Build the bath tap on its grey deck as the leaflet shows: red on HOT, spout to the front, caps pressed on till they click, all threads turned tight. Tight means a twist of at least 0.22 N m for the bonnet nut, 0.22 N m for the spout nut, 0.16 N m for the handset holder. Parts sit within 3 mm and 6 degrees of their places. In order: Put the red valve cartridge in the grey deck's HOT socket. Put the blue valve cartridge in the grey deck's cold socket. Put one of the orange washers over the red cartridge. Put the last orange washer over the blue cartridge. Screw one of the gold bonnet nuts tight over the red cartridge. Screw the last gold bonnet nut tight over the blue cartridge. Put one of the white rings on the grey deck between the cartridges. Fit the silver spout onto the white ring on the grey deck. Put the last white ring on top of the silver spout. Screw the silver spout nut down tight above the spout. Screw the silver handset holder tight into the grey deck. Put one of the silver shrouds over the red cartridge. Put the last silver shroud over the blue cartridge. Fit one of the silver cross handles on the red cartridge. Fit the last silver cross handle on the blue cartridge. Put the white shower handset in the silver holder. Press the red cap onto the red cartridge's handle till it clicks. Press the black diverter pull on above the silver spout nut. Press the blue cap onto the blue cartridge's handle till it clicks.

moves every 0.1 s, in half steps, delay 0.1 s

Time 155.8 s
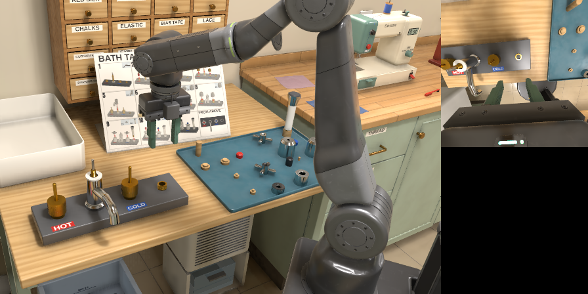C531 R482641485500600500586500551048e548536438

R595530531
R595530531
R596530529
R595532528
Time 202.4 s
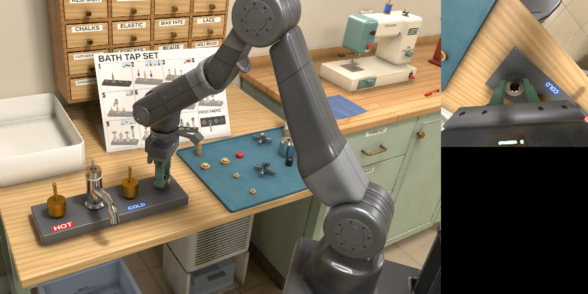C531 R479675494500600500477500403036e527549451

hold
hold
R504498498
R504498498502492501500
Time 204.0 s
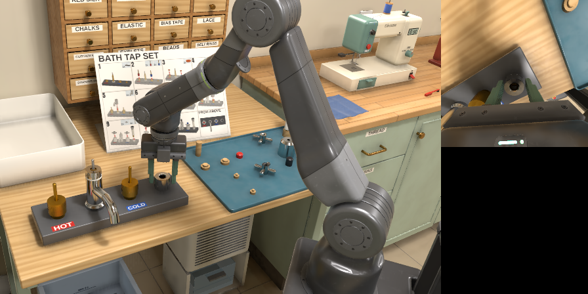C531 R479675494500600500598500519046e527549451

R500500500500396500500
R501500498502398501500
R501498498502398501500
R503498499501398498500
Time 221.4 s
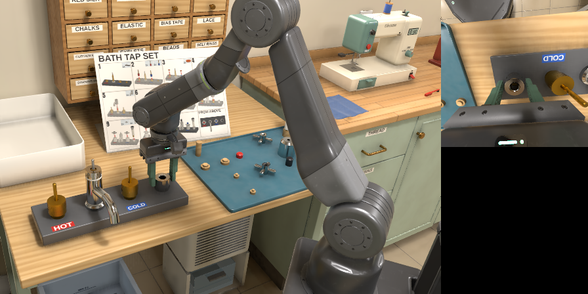C531 R479675494500600500414500448047e527549451

R503500499500500500460
R500498500500500500460
R500498500
R501498498500500500490
R501498498500500500490
R501498498500508500490
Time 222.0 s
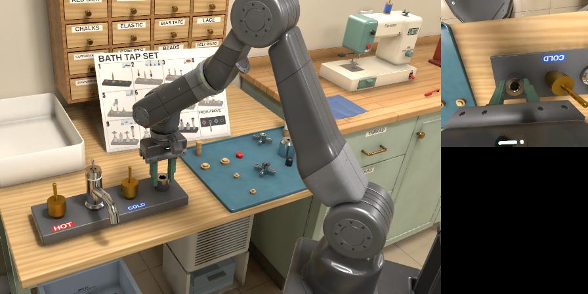C531 R479675494500600500415500448036e526549451

R501498498500544500500
R501498498500580500500
R501498498500598500500
R501498498500600500500
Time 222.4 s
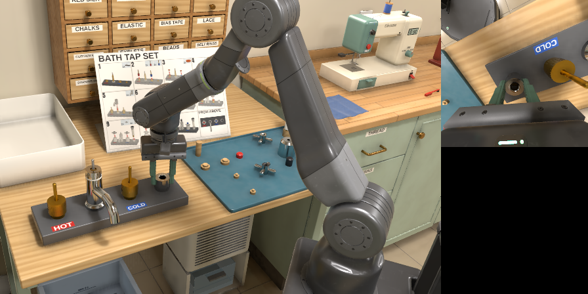C531 R479675494500600500401500487036e527549451

R503498499500600500500
R503498499500602500500
R503498499500602500500
R501498498500602500500
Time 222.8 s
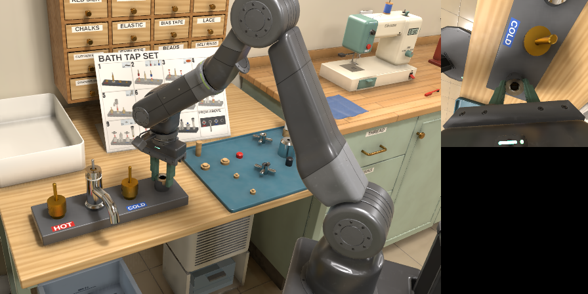C531 R479675494500600500420500560036e526549451

R501498498500602500500
R501498498500600500500
R501498498500600500500
R503498499500602500500
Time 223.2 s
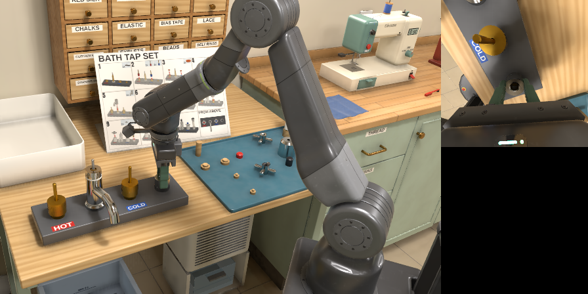C531 R479675494500600500484500599036e526549451

R503498499500602500500
R503498499500600500500
R501498498500600500500
R501498498500602500500
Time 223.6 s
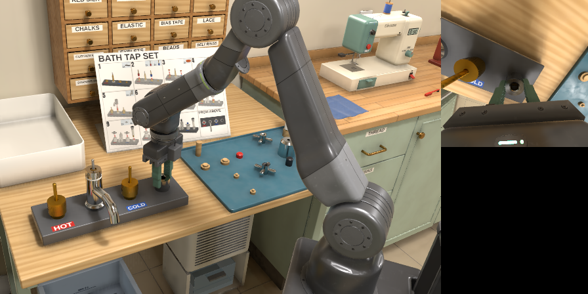C531 R479675494500600500558500582036e526549451

R501498498500602500500
R501498498500602500500
R501498498500600500500
R501498498500600500500
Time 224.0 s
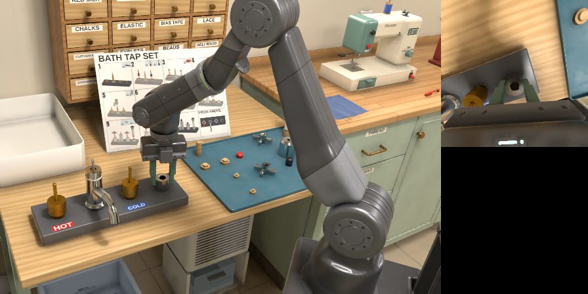C531 R479675494500600500598500518036e526549451

R501498498500602500500
R501498498500602500500
R501498498500602500500
R501498498500594500500
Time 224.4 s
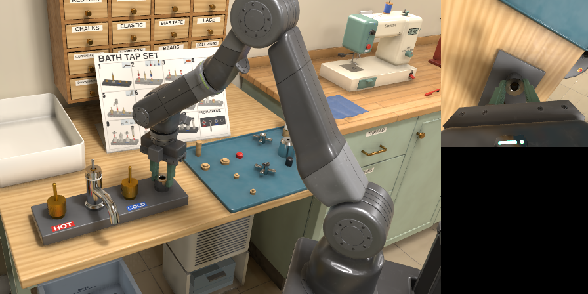C531 R479676494500600500588500452036e526549451

R501498498500558500500
hold
R501498498500504500500
hold
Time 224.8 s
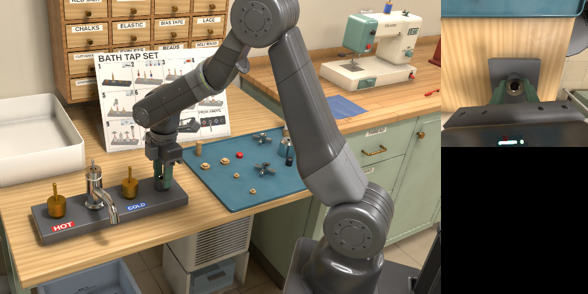C531 R479676494500600500559500419036e526549451

R501498498500502500517
hold
hold
hold
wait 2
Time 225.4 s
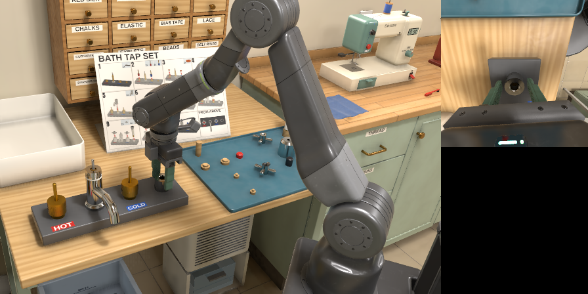C531 R479676494500600500558500419053e526549451

hold
hold
R506472502
R513448509500494500500
R540450527502482501500
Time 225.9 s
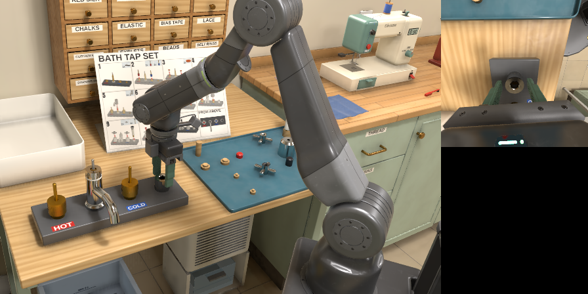C531 R480672495500600500559500419053e528548451

R567468548500470500514
R580480557500464500500
R580488560500464500500
R582492558500464500500
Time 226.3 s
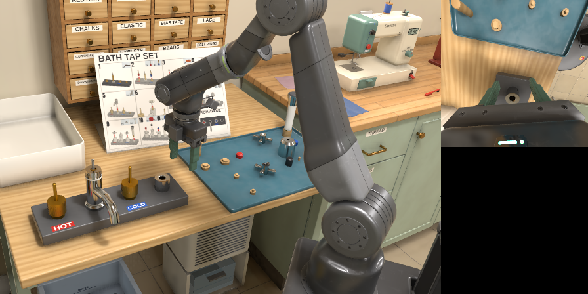C531 R494665505499600500576501434067e537544453

R583496559501462498500
R583496559501462498500
R582498558501464498500
R582498558500464500500
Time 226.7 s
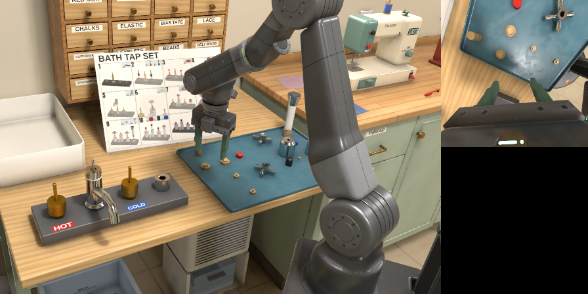C531 R512664519500600500591500458067e545543459

R582498558500462500500
R580496560501462498500
R579496558503464499500
R580498557503464499500
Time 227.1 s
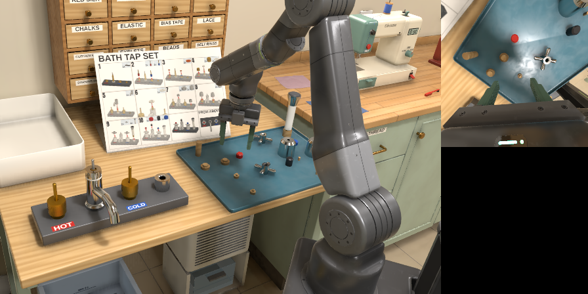C531 R530664532500600500599500486067e552543466

R582498558501462498500
R582498558501462498500
R580498557500464500500
R580498557500464500500
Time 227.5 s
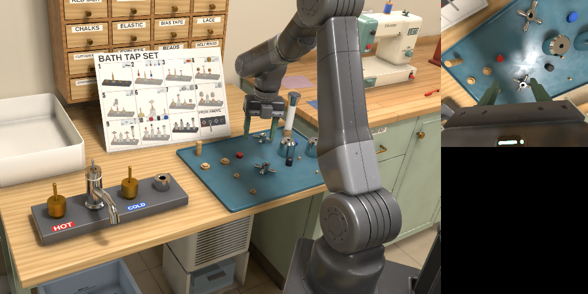C531 R548664545499600500599501514067e559545474

R582500558501462498500
R580504557501462498500
R575508553501466498500
R558514542503474499500
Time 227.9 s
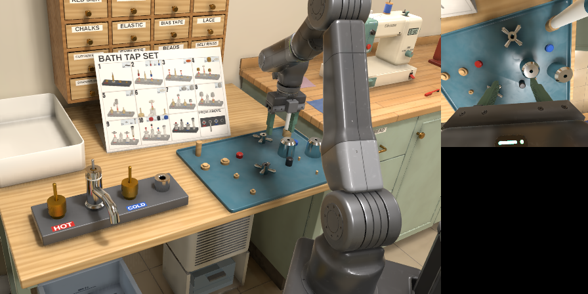C531 R565665558500600499591501541067e566549483

R540516527503482499500
R520510513500490500500
hold
hold
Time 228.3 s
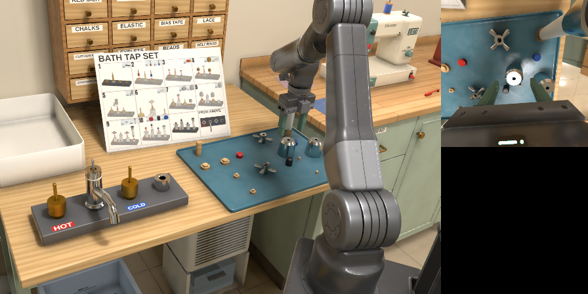C531 R573668564499600500586501552067e570553489

hold
hold
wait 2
R498498496
hold
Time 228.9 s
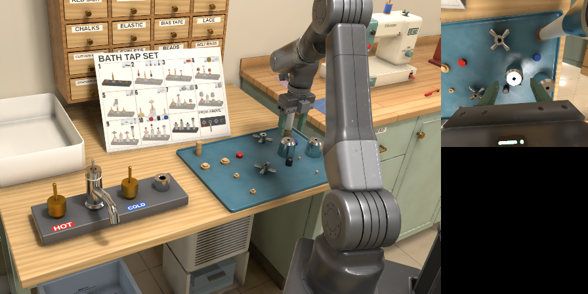C531 R573668564499600500586501552067e570553489

hold
hold
R499516497
R499534497
R499544497
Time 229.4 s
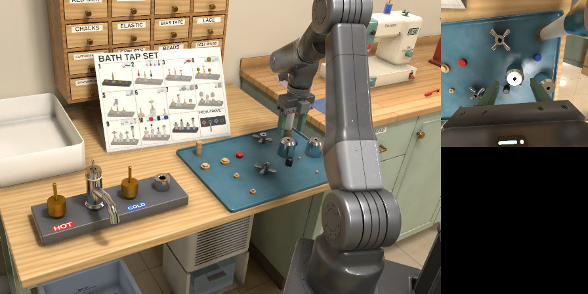C531 R572669563499600500586501552067e570554490

R501544498
R501536498
R500524500
R499512497
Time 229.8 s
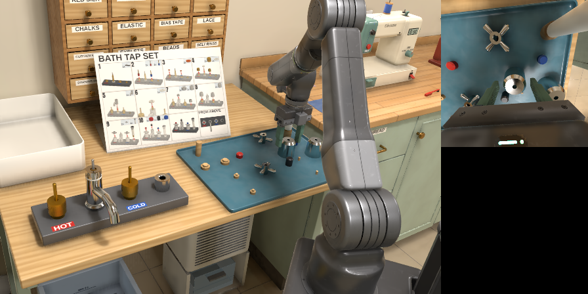C531 R572678563500600500586501552067e569558494

hold
hold
R501498498501500498460
R501498498501500498460
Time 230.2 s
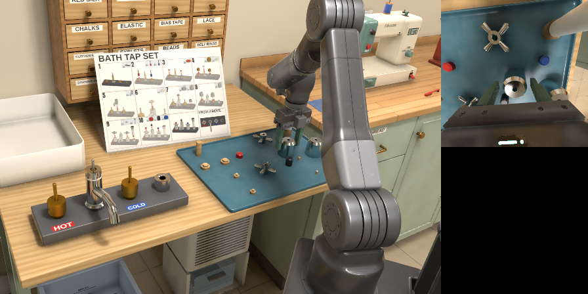C531 R572680563500600500586501552067e569558495

R499498497500500500460
hold
R501500498500500500460
R498500499500500500490
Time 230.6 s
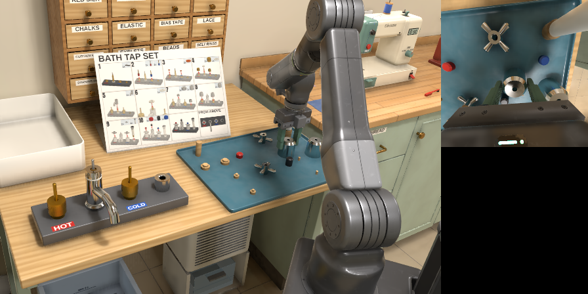C531 R572680563500600500586500552053e569558495

R498500499500500500490
R501500498500500500490
R501500498
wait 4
R496472495
R486446488
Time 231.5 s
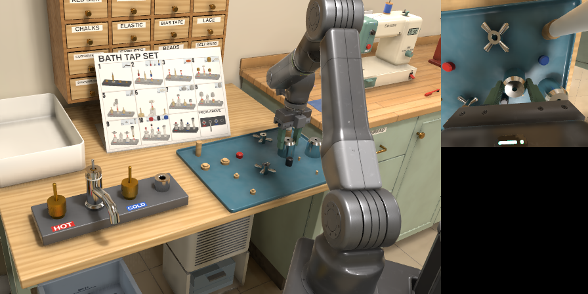C531 R572680563500600500586500552051e569558495

R461434471
R438438456
R423448445
R418460442
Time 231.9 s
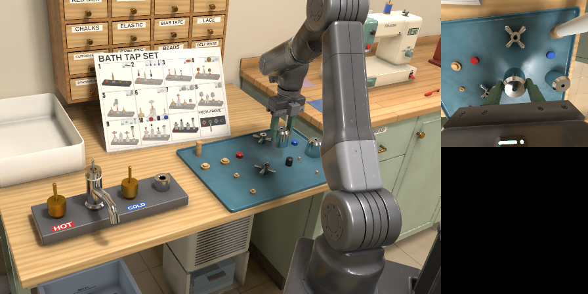C531 R562666556500600500586500551051e566551485

R415466440
R415470440
R415474440
R413476439
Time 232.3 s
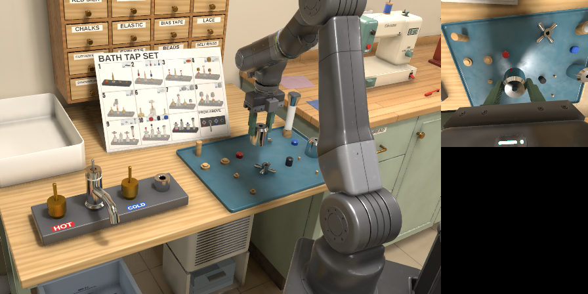C531 R543659543501600500586499551051e560544473

R413476439
R413474439
R416476438
R415476437
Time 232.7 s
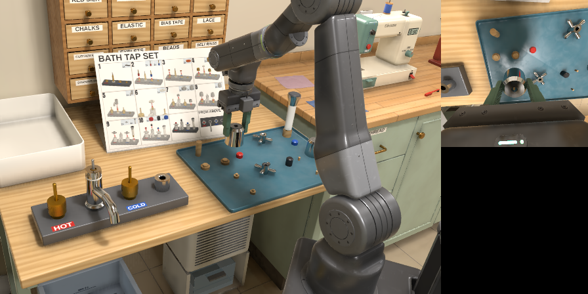C531 R524654530501600500586499551051e554541463

R413476439
R413476439
R415474440
R415474440
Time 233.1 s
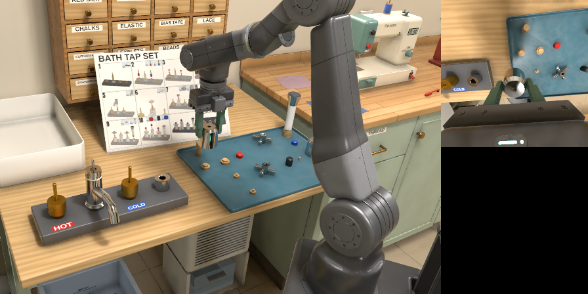C531 R505649517501600500586499551051e549539455

R413476439
R415476437
R415476440
R415476440
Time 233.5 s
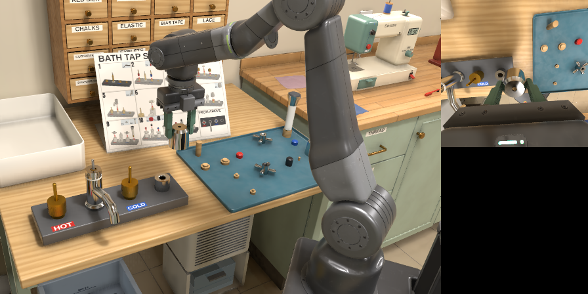C531 R486644504501600500586499551051e544539448

R415476440
R416476438
R416476438
R415474440
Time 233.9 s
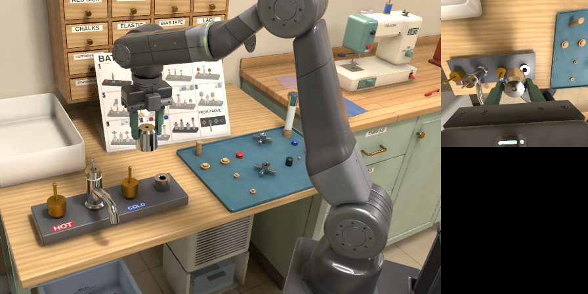C531 R466639491501600500586499551051e537542443

R415476440
R415476440
R415478440
R415484440
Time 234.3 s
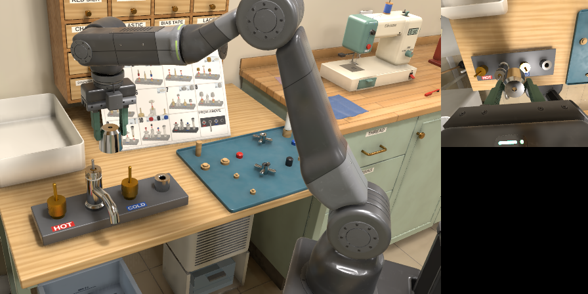C531 R447634477501600500586499551051e527546439

R415494440
R415506440
R423530445
R438552456
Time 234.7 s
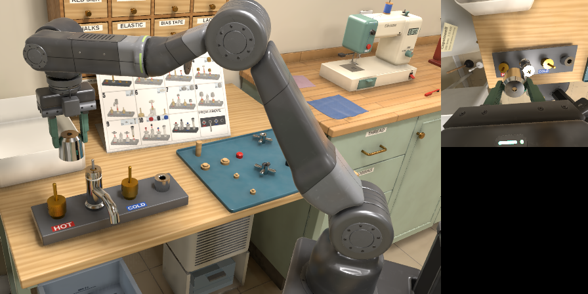C531 R428634464501600500586499551051e515554434

R465556474
R488548489
R499526497
hold
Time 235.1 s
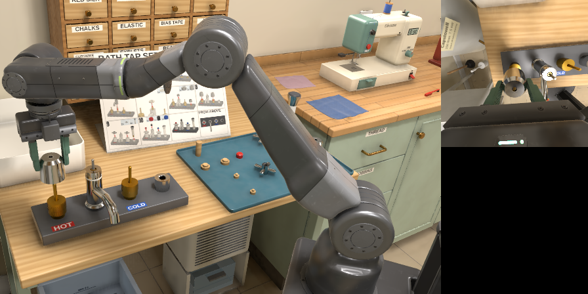C531 R421646459500600500586500551050e506561432

hold
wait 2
R503498502
R505498503
hold
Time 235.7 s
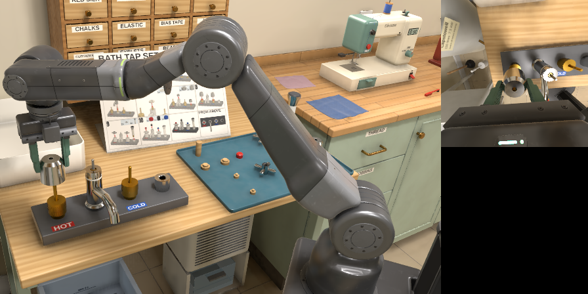C531 R421646459500600500586500551051e506562432

hold
hold
R503522499
R503546499
R502560501
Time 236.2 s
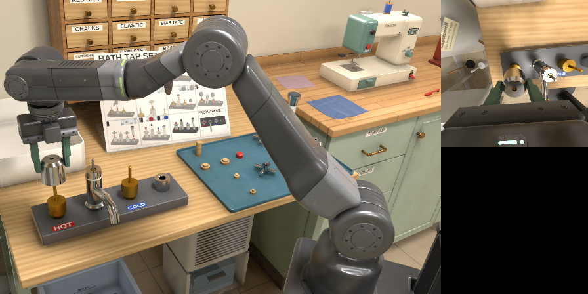C531 R421648459500600500586500551050e506562432

R502560501
R502550501
R503540499
R503544499
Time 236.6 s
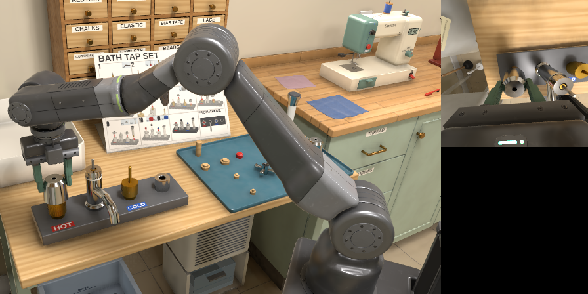C531 R421661460500600500586500551050e502566433

R503552499502500501500
R502544501
R502526501
R503510499
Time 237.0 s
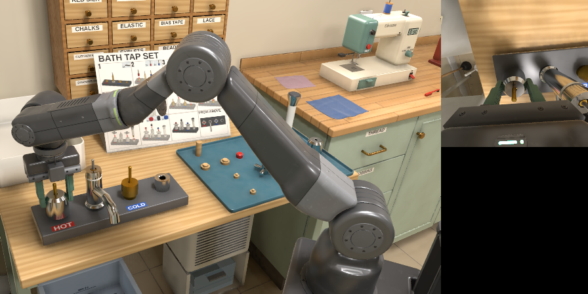C531 R421670460500600500586500551050e499569433

hold
hold
R503500499500500500516
hold
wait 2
